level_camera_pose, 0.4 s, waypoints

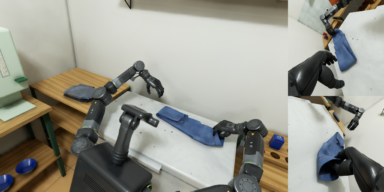R 477 670 709, -2 94 34, -80 -22 55, 0, tips 20 49 120, 22 63 127, 4 55 124, -13 52 122, -28 54 109. L 113 584 996, 23 96 17, -82 10 57, 70, tips 15 -4 125, 21 -89 125, 4 -89 125, -13 -90 122, -27 -91 108. Base. Camera 1577, 3 52 85, 100 -7 0
R619668427498594534420478555000t500500500i500500500m500500500r500500500l500500500 L528646499523596517418510557070t500500500i500500500m500500500r500500500l500500500 B500500500

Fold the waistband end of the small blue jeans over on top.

R618660429503595531419484557000t501530480i497471488m501490495
